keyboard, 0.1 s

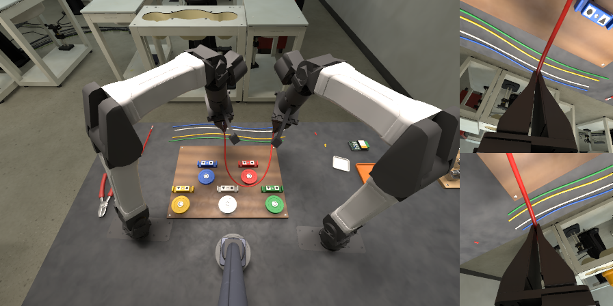R 150 470 435, -10 93 36, -96 -19 20, 3. L -20 470 442, 3 94 33, -97 10 -20, 3. Camera 636, 0 81 59, 100 0 0

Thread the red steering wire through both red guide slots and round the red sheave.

R> f6 w2 q1 x3 L> d1 f7 w1 x3
